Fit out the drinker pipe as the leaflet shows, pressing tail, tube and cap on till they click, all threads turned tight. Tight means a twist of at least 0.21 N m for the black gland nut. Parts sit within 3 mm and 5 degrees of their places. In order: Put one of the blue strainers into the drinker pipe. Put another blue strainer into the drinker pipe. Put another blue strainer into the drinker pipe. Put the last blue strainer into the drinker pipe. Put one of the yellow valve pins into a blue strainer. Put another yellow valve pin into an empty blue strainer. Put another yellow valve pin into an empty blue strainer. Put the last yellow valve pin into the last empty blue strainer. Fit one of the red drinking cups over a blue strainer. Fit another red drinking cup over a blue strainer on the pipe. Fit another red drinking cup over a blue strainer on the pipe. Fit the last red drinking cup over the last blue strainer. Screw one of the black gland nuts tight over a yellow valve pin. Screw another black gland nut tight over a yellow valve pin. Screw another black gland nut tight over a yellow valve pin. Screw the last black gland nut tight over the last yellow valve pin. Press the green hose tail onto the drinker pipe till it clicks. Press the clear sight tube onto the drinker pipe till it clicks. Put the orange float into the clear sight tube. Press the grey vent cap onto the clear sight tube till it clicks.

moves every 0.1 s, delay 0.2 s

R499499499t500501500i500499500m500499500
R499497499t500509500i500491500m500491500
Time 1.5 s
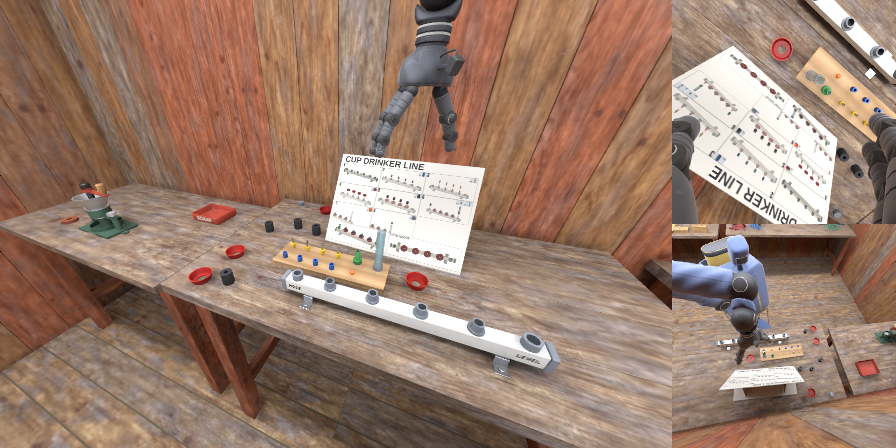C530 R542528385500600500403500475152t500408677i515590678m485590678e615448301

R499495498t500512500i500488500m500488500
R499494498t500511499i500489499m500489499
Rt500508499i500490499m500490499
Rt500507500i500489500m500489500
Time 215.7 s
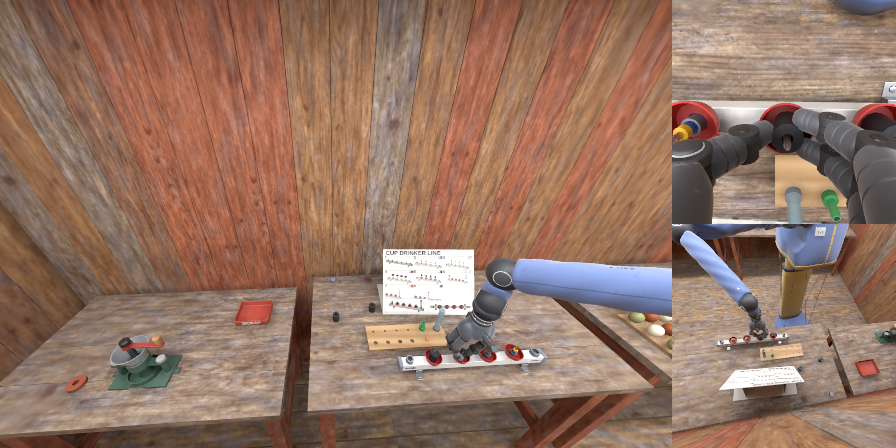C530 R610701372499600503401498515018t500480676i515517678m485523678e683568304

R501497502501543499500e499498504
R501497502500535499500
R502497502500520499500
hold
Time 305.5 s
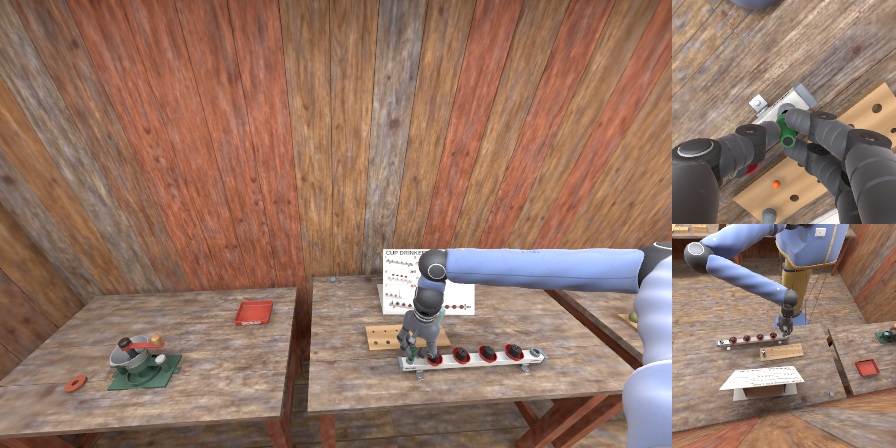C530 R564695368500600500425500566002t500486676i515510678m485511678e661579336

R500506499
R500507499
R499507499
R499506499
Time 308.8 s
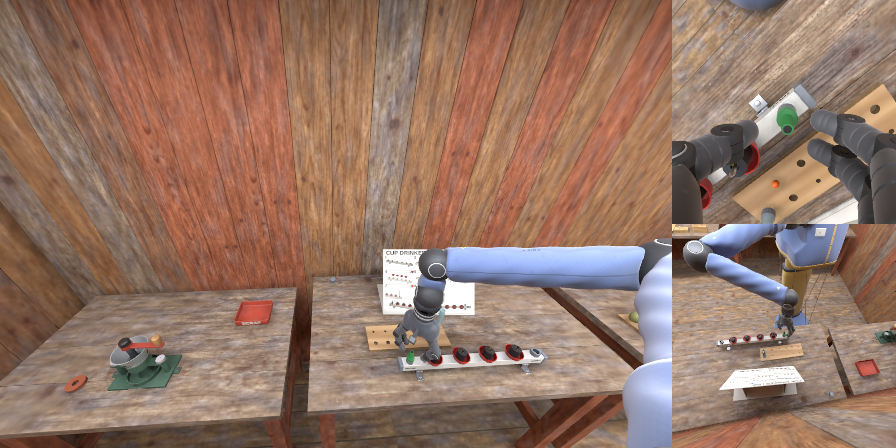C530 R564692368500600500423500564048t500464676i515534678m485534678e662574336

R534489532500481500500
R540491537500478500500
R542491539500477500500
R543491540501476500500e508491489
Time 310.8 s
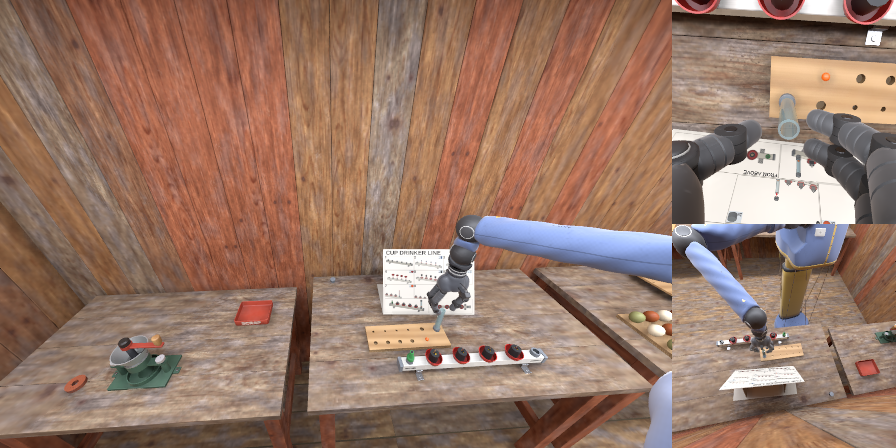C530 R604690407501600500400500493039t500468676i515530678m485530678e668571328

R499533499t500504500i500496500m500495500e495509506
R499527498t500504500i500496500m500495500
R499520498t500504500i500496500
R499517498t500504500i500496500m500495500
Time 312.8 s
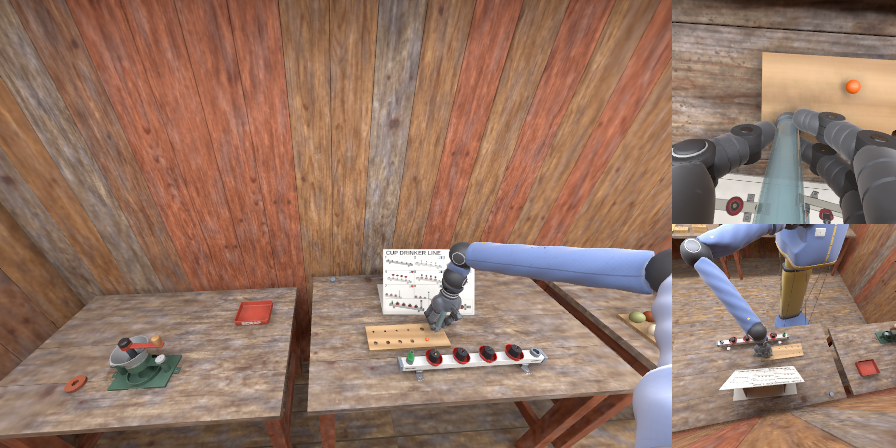C530 R604713407500600500400500493012t500482676i515517678m485516678e665577331

R504483497
R510481495
R523480489
R536480484
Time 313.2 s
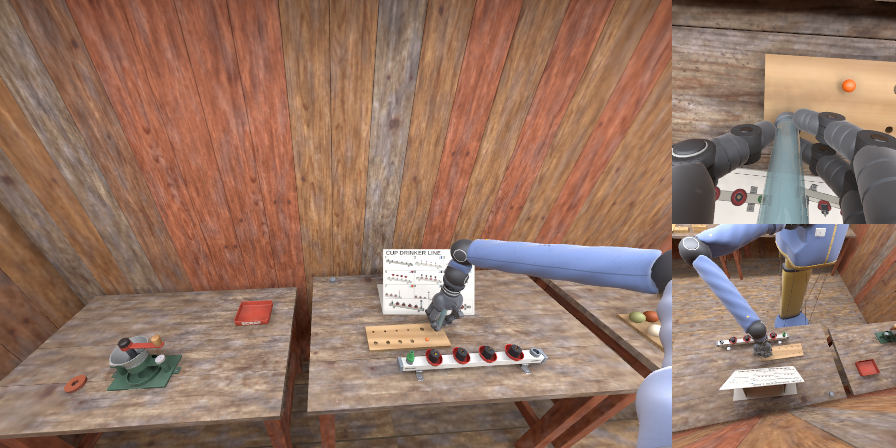C530 R606708406500600500400500493012t500482676i515517678m485515678e668575328

R547480479
R553480477
R555480477
R554480477
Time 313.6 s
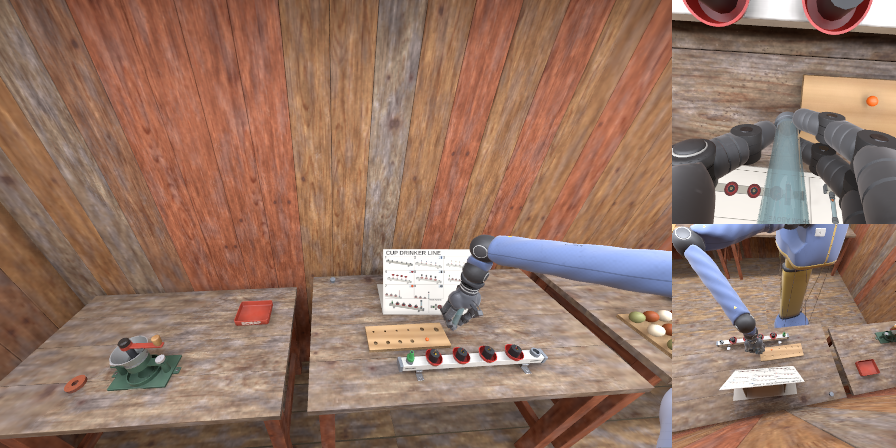C530 R619701401500600501400500493012t500482676i515517678m485515678e675572317

R553480477
R554479476500500500500
R554480477
R555483476
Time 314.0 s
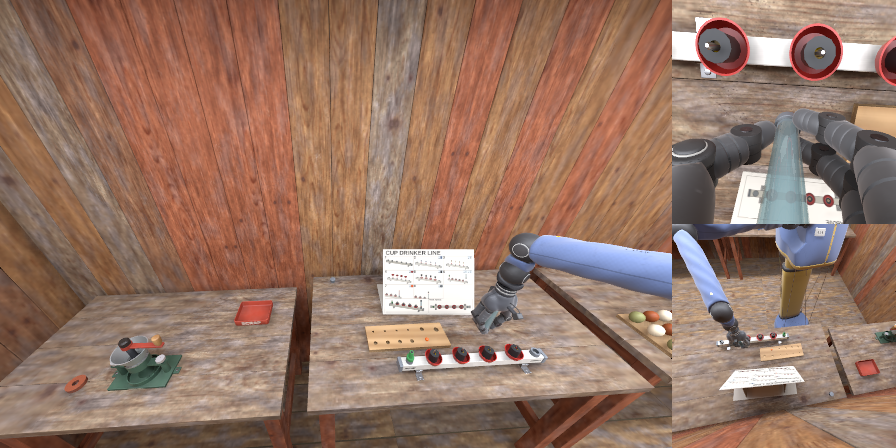C530 R643693392500600501400500493012t500482676i515517678m485515678e684568299

R554489477
R551496478e506499475
R540507483e502502485
R528515488t500503499i500497499e500503495
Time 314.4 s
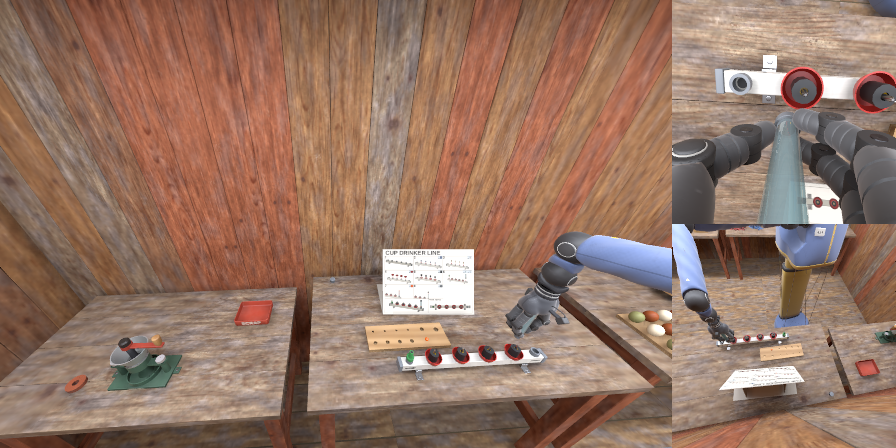C530 R667686383500600501400500493012t500482676i515517678m485515678e689565282

R515518493
R506516496
R500509497
R499501498
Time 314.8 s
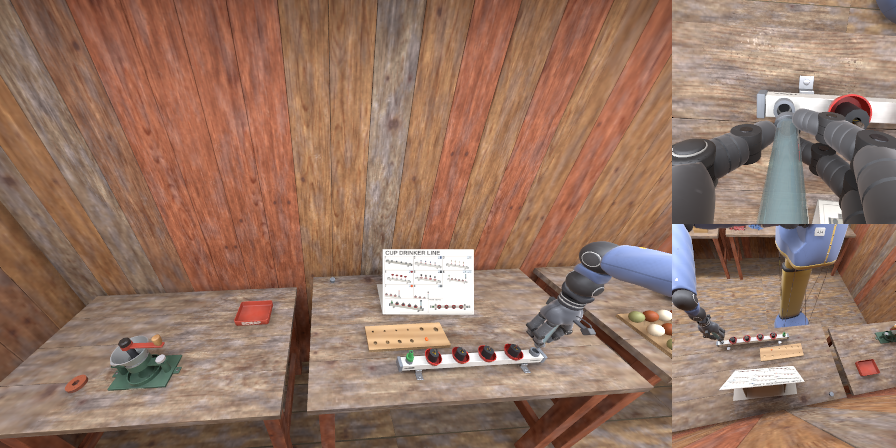C530 R681693378500600500400500493012t500482676i515517678m485515678e690565277

Rt500502500i500498500
hold
hold
Rt500502499
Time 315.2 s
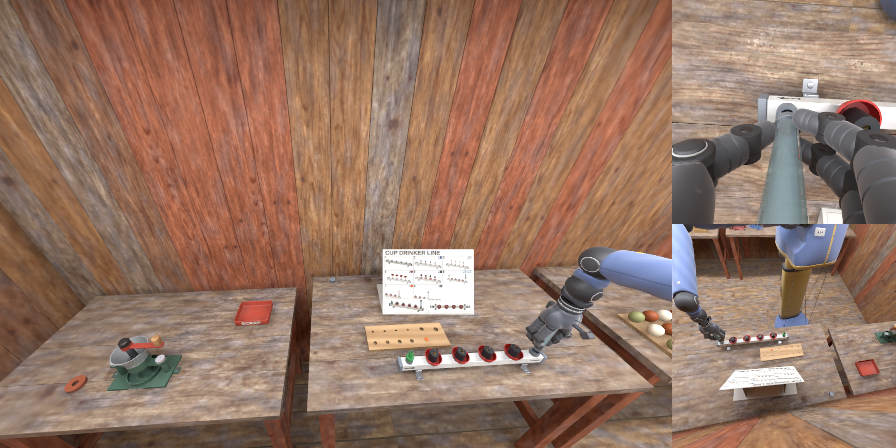C530 R681695378500600500400500493012t500481676i515517678m485515678e690565277

hold
R498498500
hold
hold
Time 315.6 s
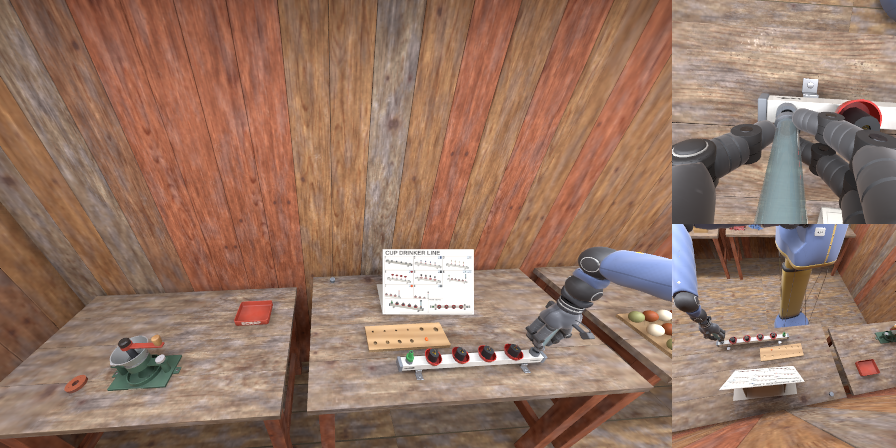C530 R681695378500600500400500493012t500481676i515517678m485515678e690565277

hold
R499499498500500498500
R499500498501500497500
R499502498
R499503498
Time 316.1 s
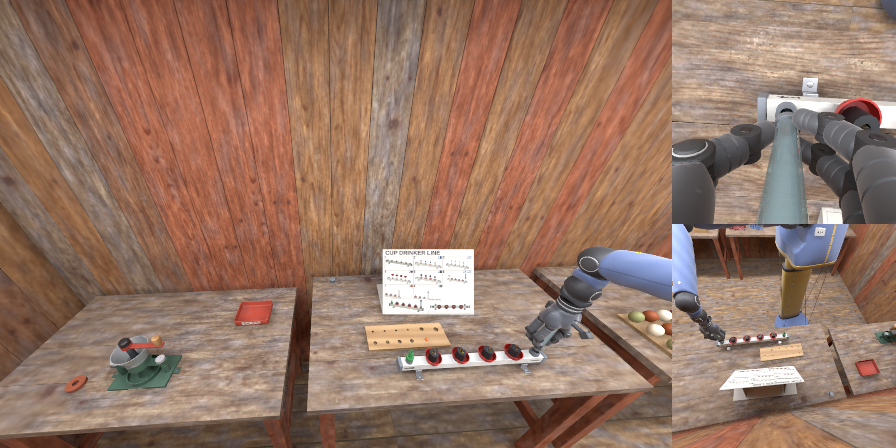C530 R681695378502600501400502493012t500481676i515517678m485515678e690565277

R499505499
R499506499
R499507499
R499507498
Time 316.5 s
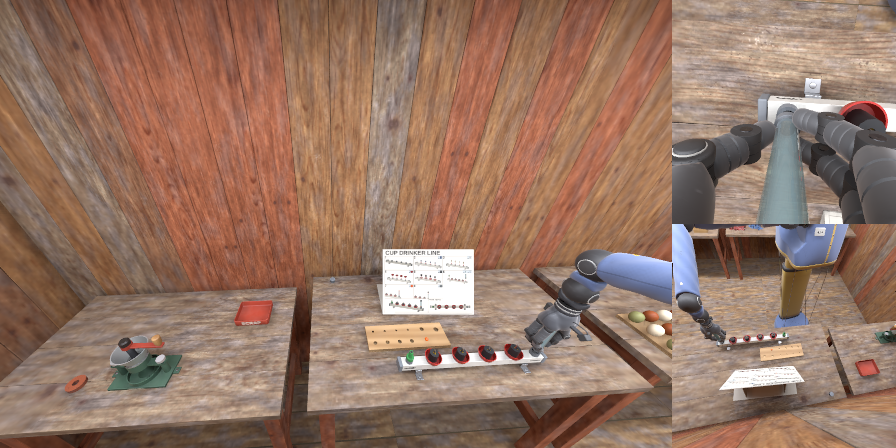C530 R681697378503600501400503493012t500481676i515517678m485515678e690566278

R499506498
R499505498
R499505499
R500506499
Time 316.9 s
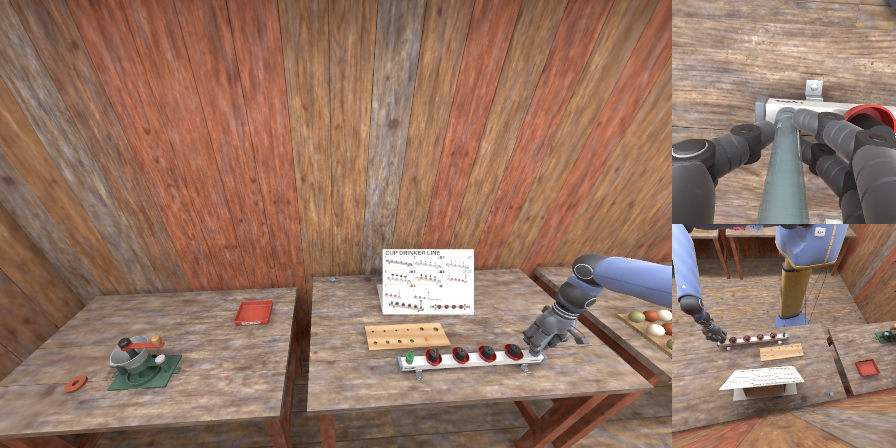C530 R681701378503600501400503493012t500482676i515517678m485515678e690566279

R500508499t500503499m500499500
R501510498i500499500
R501511498m500498500
R501511498
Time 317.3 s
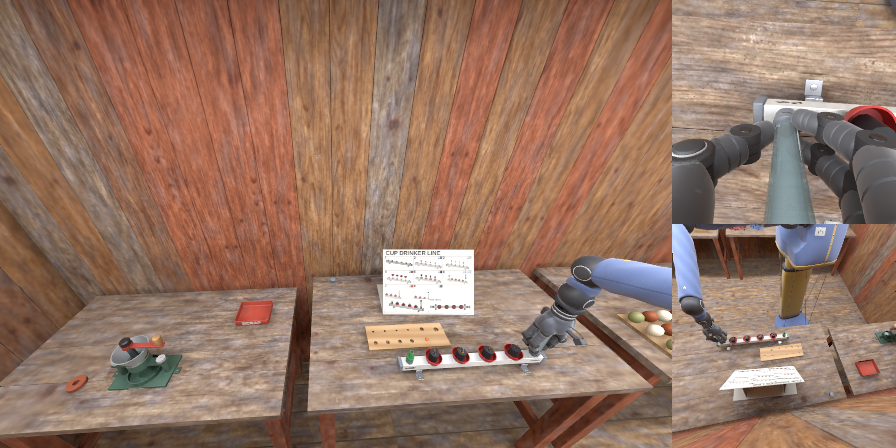C530 R681702378503600501400503493011t500481676i515516677m485514677e690566281

R501506498
R501501498
R500498498
R500495498
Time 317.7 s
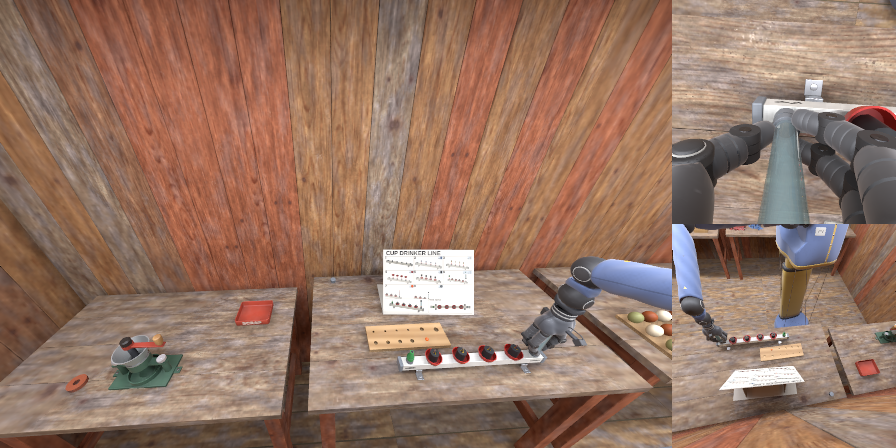C530 R682702379502600501400502493012t500481676i515517677m485514677e691566281

R500493498500500499500
R499493498i500497499
R499494498i500496498
hold
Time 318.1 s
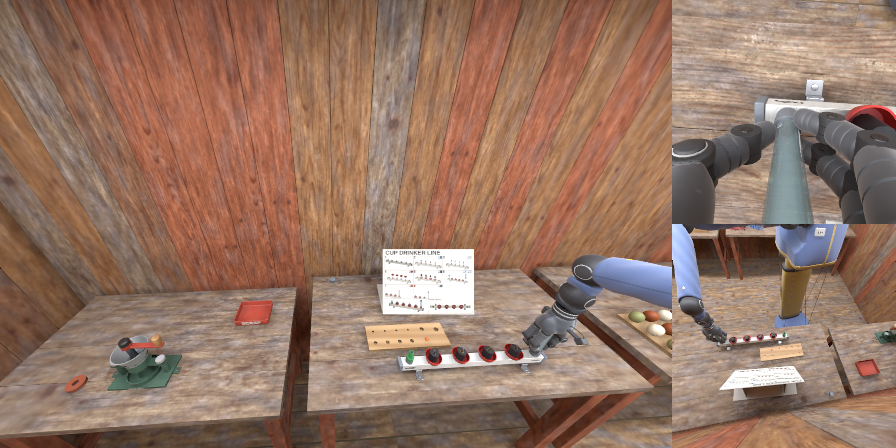C530 R681701378503600501400503493012t500482676i515518678m485515678e690566279

Rm500496498
Ri500497499
Rm500497499
R499496498t500501500i500499500m500499500
Rt500499500i500501500m500501500
R499496498t500498500i500502500m500502500
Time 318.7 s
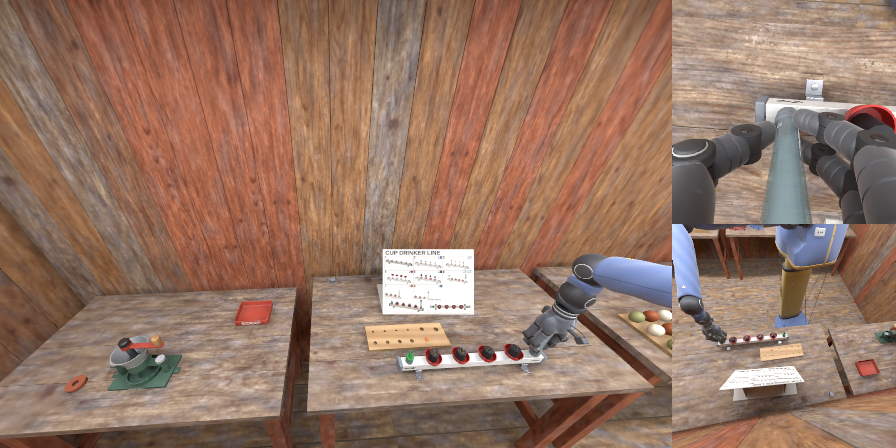C530 R681701378503600501400503493012t500482676i515517678m485515678e690566279

R499496499t500496500i500504500m500504500
R499492499t500495500i500505500m500504500
R499486499t500491500i500509500m500512499
R499480499m500510499
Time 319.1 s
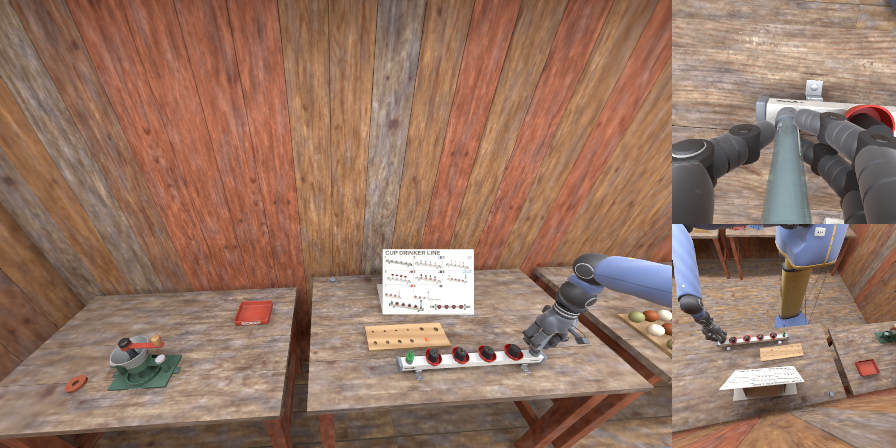C530 R681700378503600501400503493016t500480676i515519678m485518679e690565279

R498475499t500495500m500507500
R499467499
R499460499t500499500e500501494
R499457499e501502493
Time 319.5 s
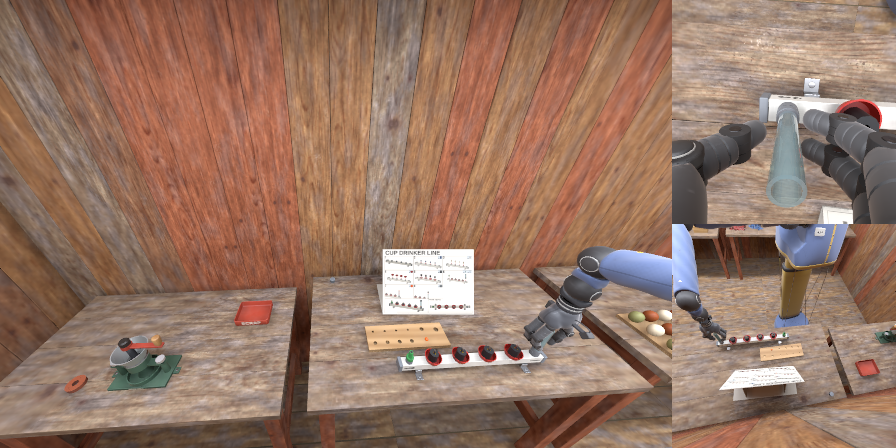C530 R681692377503600501400503493034t500471676i515527678m485528678e691565276

R499459499
R499467499
R499479499
R499494499
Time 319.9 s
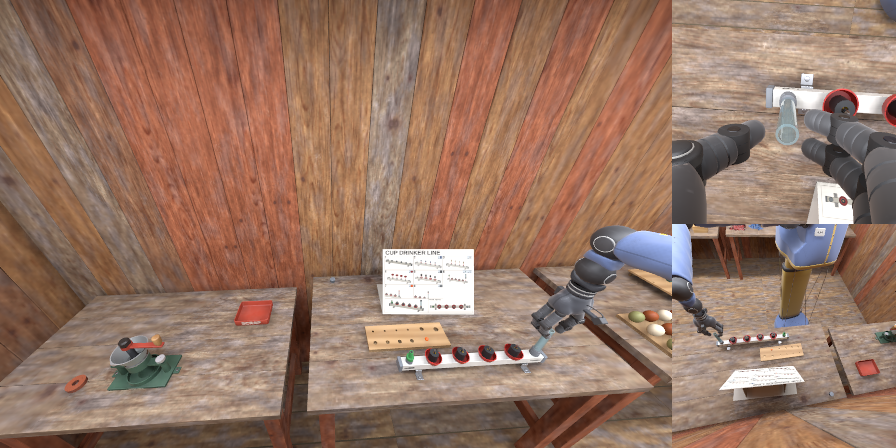C530 R681673378503600502400503493035t500470676i515528678m485529678e692564271

R499505499
R499506499
R499502499
hold
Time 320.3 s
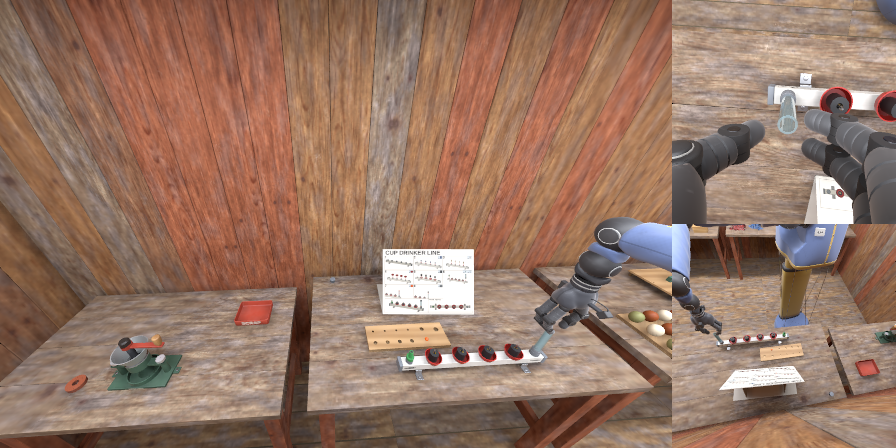C530 R681672378503600501400503493035t500470676i515528678m485529678e692564272

hold
hold
hold
Rt500496501i500504501m500503501
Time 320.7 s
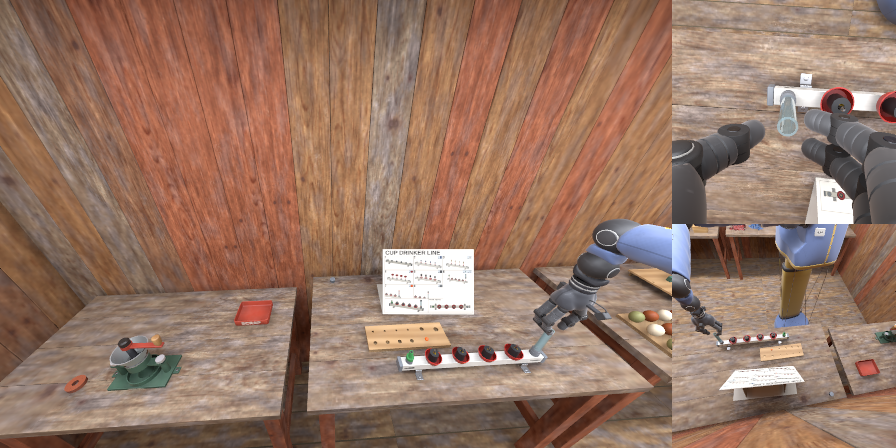C530 R681673378503600501400503493035t500470676i515528678m485529678e692564272

Rt500482505i500518504m500518504
Rt500464506i500540505m500534504
Rt500449501i500547501m500551500
Rt500455495i500544496m500546496
Ri500527495
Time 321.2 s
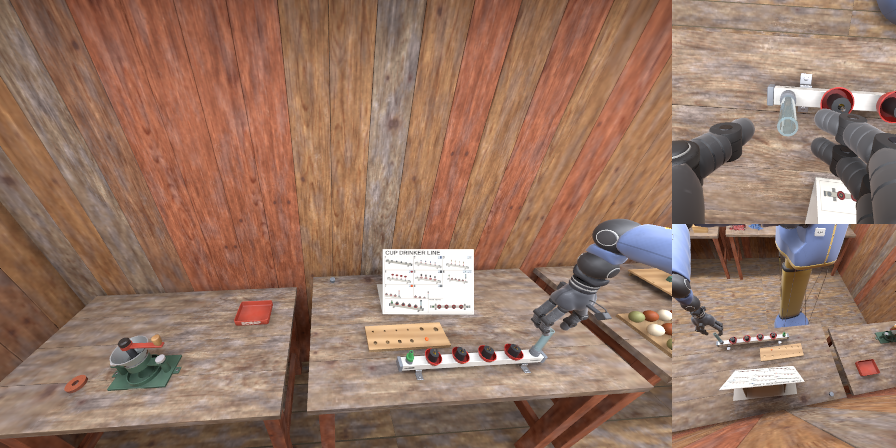C530 R681673378503600501400503493070t500453681i515546682m485545682e692564272

Rt500487496
hold
Rt500499499
R498493499t500509500i500492500m500492500
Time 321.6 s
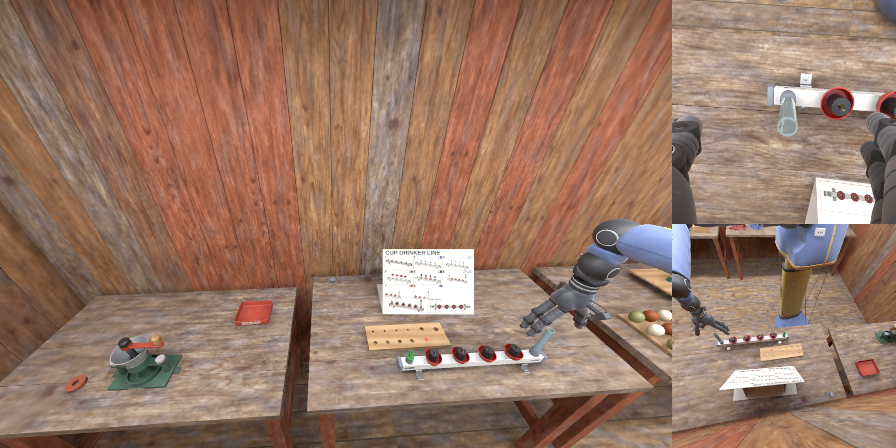C530 R681673378503600501400503493152t500409677i515589679m485590679e692564272

R496485499t500513500i500489500m500488500
R491480500t500512500i500490499
R484481502t500509500i500491499m500491499
R478486504t500507499i500490499m500490499
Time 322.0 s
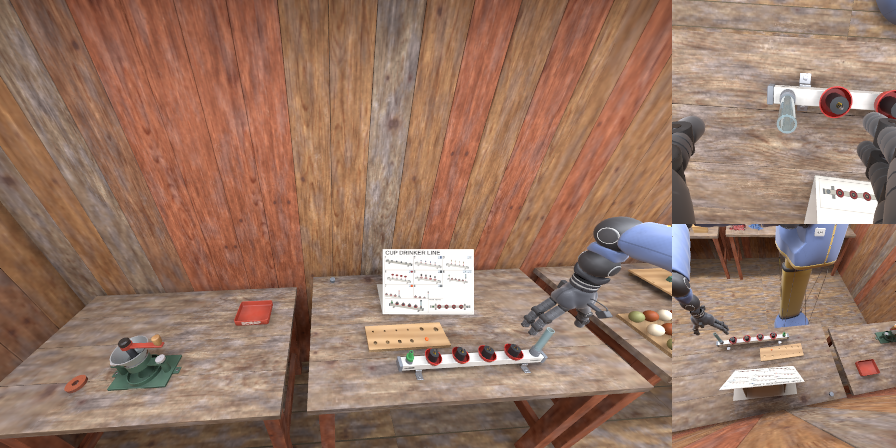C530 R680669378503600501400503493140t500418677i515580679m485580679e692564271

R475494504t500506500i500489500m500490500
R474500505t500506500i500488500m500489500
R473504505t500507500i500488500m500488500
R473506504t500507500i500488500m500489500
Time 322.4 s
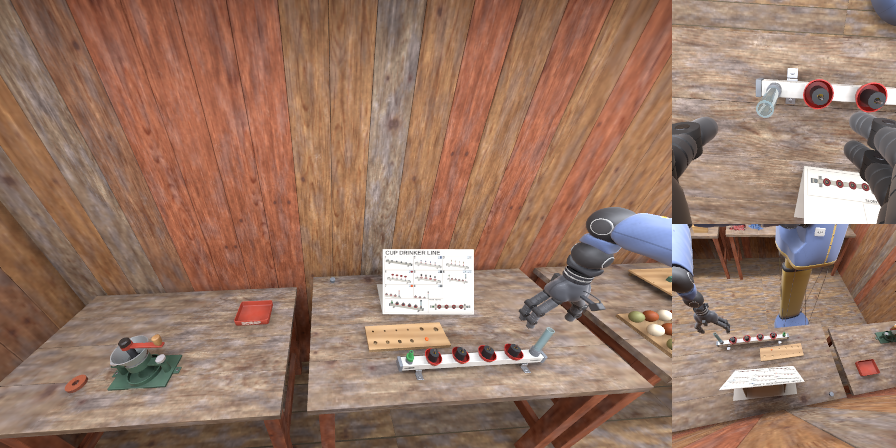C530 R671665380503600501400503493119t500427677i515568678m485569678e691564275

R475507503500500501500t500508500i500488500m500489500
R475508504t500508500i500488500m500488500
R475509504t500509500i500488496m500488498
R475510504t500509500i500488490m500488492
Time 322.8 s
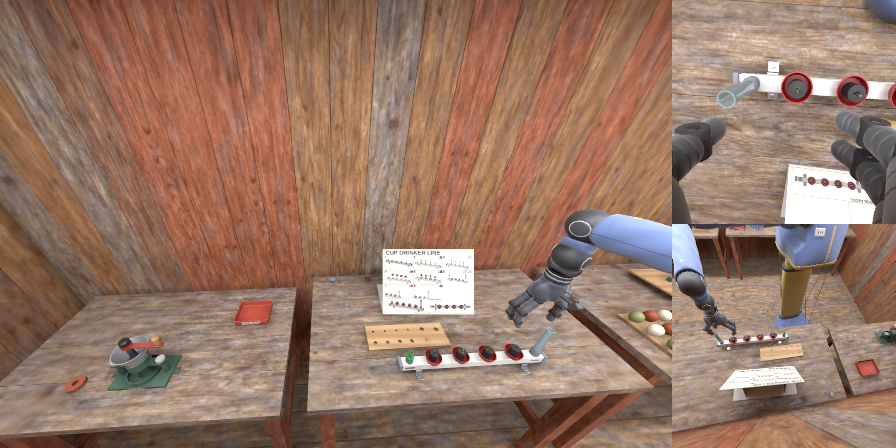C530 R662668381503600501400503493100t500434677i515555678m485557678e690564279

R475510504t500509500i500487483m500488486
R475510504t500509500i500489486m500488485
R476510503t500511494i500490492m500489490
R476511503500500501500t500512489i500490498m500490495
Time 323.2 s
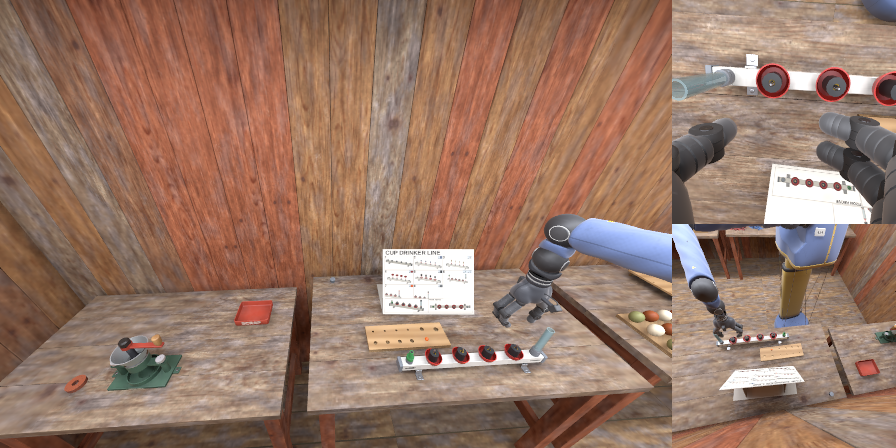C530 R651673384503600501400503493072t500445677i515538668m485540671e689565285

R476511503t500512484i500488499m500491498
R476510504t500512487i500489500m500488499
R476510504t500509493i500495500m500495500
R476510504t500507497i500496500m500495500
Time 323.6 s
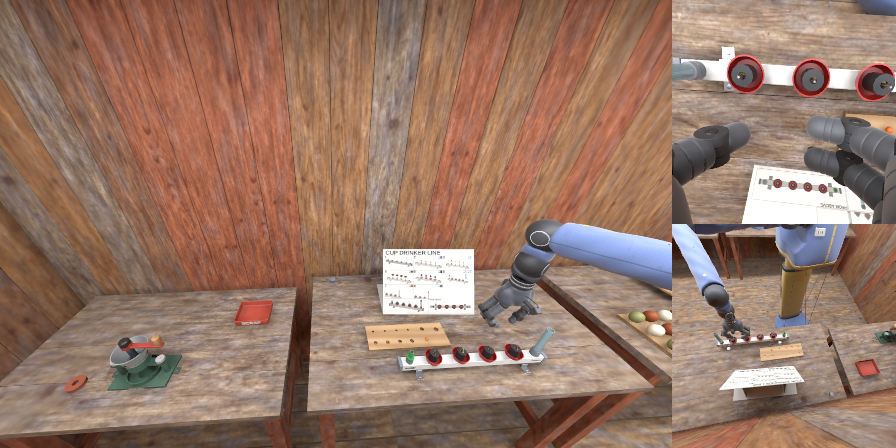C530 R640679386502600501400502493040t500462664i515524660m485526660e686566293

R475510504t500506500i500498500m500497500
R475510504t500505500
R476510504t500508500
R476510503e493502518
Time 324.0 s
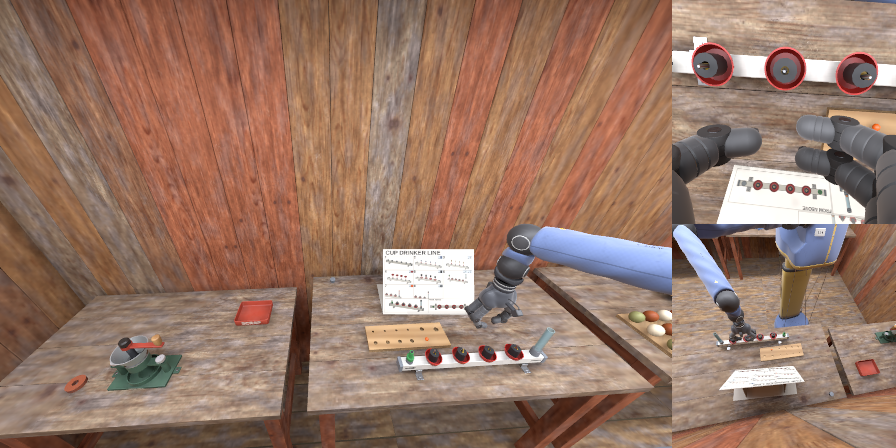C530 R631683388502600501400502493027t500471659i515519660m485520660e684568299

R476510503t500506500e492501519
R476510504500500501500t500501499i500499499m500498499
R476510504t500503498i500496498m500496498
R476510504t500501500i500501500m500500501
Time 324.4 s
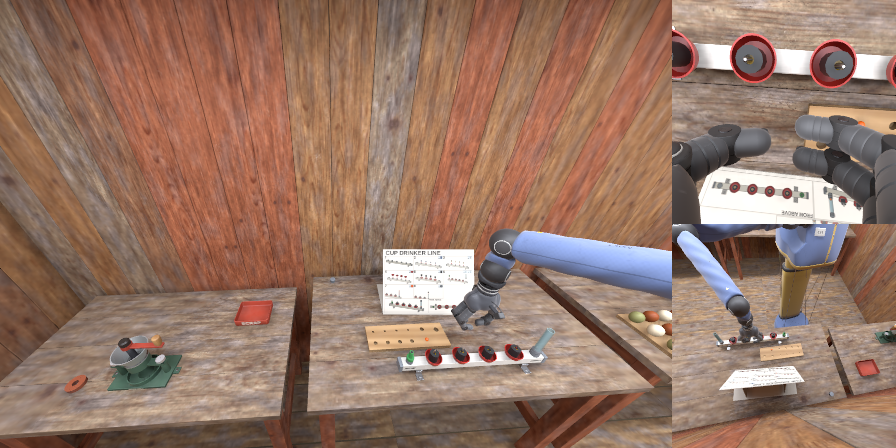C530 R620689390502600501400502493017t500479659i515518660m485519660e680569309

R475510504i500501501m500501501
R476511504i500502501m500502501
R476510504
R476510504
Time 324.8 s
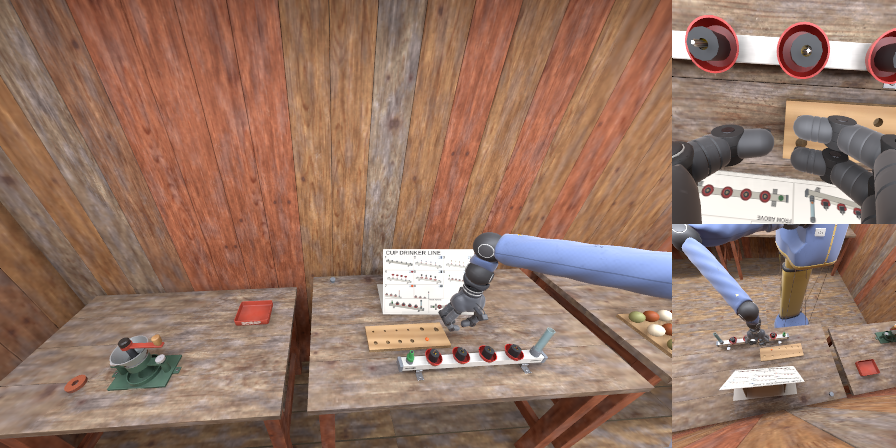C530 R609694392501600500400501493015t500480658i515518660m485518660e675572317

R475511504
R477512503
R477512503
R478513503
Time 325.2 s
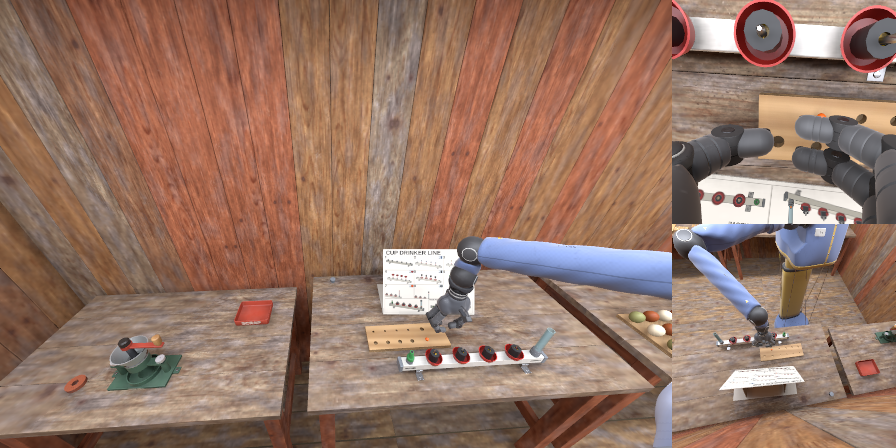C530 R601699393501600500400501493016t500480659i515518660m485518660e672574323

R480516503500500501500
R484517502
R489516502e492506510
R493512500
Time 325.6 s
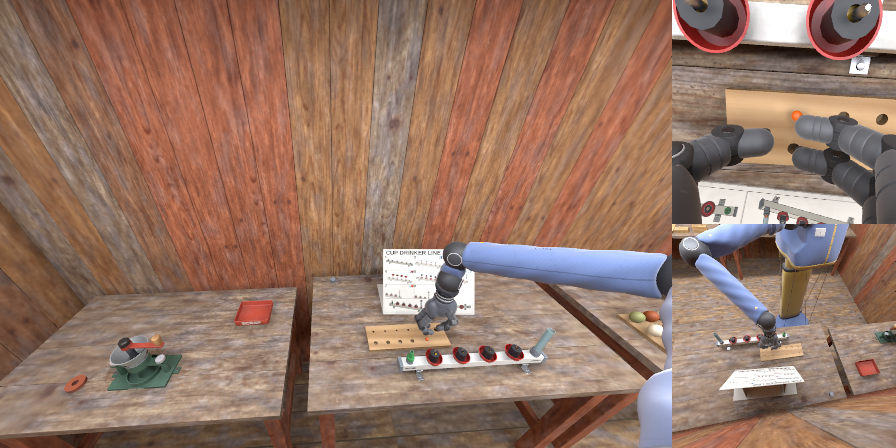C530 R591707395500600500400500493016t500480659i515518660m485518660e665579331

hold
hold
hold
hold
